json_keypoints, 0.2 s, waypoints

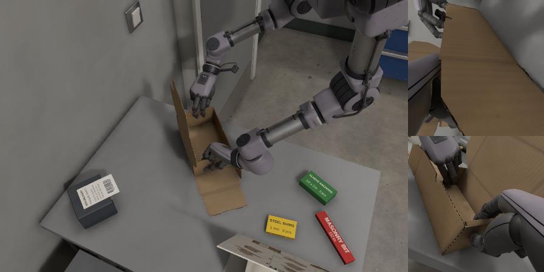R 281 -168 52, 12 24 -96, 66 71 25, 16, tips 15 51 121, 23 71 125, 5 91 125, -11 40 61, -27 38 55. L 325 56 22, 69 0 -72, -12 99 -12, 0, tips 9 -39 124, 21 -50 125, 5 -50 124, -12 -43 55, -28 -41 51. Base. Camera 424 706 1012, -9 -62 -78, -98 21 -5
{"right": {"points": [266.9, -196.0, 167.8, 269.3, -180.2, 47.6, 292.7, -155.0, 56.6], "thumb": [15.2, 50.8, 121.1], "index": [22.7, 71.4, 125.1], "middle": [5.0, 91.3, 125.2], "ring": [-11.4, 40.3, 60.8], "little": [-27.2, 38.0, 55.0]}, "left": {"points": [241.5, 55.5, 108.8, 323.3, 65.4, 21.0, 325.8, 45.7, 23.3], "thumb": [8.7, -38.7, 123.5], "index": [20.7, -50.0, 124.8], "middle": [5.0, -50.4, 124.1], "ring": [-11.8, -43.4, 54.9], "little": [-27.8, -40.6, 50.6]}, "base": [0.0, 0.0, 0.000]}

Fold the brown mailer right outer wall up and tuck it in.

{"right": {"points": [266.0, -197.1, 167.2, 274.9, -178.7, 48.5, 287.3, -163.1, 53.6], "thumb": [17.2, 58.3, 117.6], "index": [21.7, 63.0, 123.4], "middle": [5.0, 84.5, 124.6], "ring": [-11.4, 40.8, 58.5], "little": [-27.2, 38.0, 53.8]}, "left": {"points": [235.8, 54.3, 96.2, 315.4, 63.3, 6.2, 317.8, 43.2, 8.6], "thumb": [20.6, -75.9, 103.9], "index": [18.9, -33.0, 116.3], "middle": [5.0, -34.6, 114.3], "ring": [-11.6, -42.5, 56.1], "little": [-27.6, -40.6, 50.5]}}
